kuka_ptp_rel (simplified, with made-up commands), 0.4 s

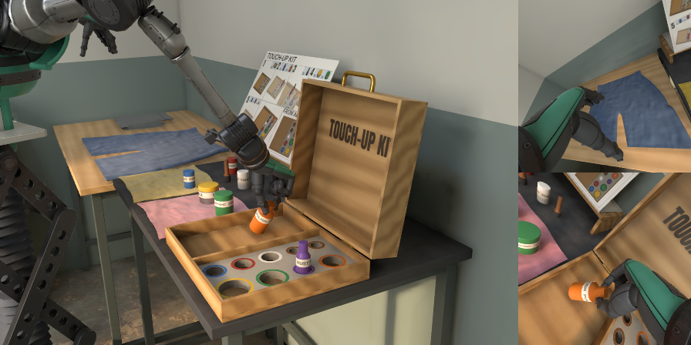R joints -15 105 -40 92 35 8 67, 343 -569 81, 1 0 -100, 100 -2 1, 8, tips 15 31 124, 15 61 125, 6 45 62, -10 42 56, -22 42 51. L joints 67 71 -48 116 -112 82 -141, 479 287 383, 0 0 -100, -100 1 0, 96, tips 15 12 123, 21 -106 124, 4 -106 125, -13 -107 122, -28 -104 102. Torso joints 386. Base. Camera -451 -1261 509, 70 64 -31, 66 -75 -3

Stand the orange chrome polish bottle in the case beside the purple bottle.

R: PTP_REL {A1 5.74, A2 -0.29, A3 -4.02, A4 3.52, A5 1.19, A6 -3.07, A7 -2.31}
R: GRIP(0.0)
